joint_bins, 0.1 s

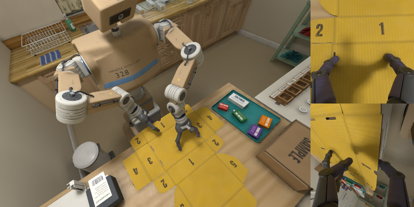R joints 104 10 -123 126 -44 -40 20, 365 -47 893, 46 36 -81, -89 18 -43, 50, tips 0 -31 147, 0 36 147. L joints 93 -4 -114 69 -59 -20 -105, 536 55 868, 51 -2 -86, 1 -100 2, 111, tips 0 64 146, 0 -64 146. Torso joints 498. Base. Camera 717 -183 1609, -55 25 -80, 54 83 -12

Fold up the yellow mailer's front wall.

133 132 131 124 128 138 123 74 128 128 128 128 127 128 128 128 128 128 128 128 128 219 128 128 128 128 128 128 128 128 128 128
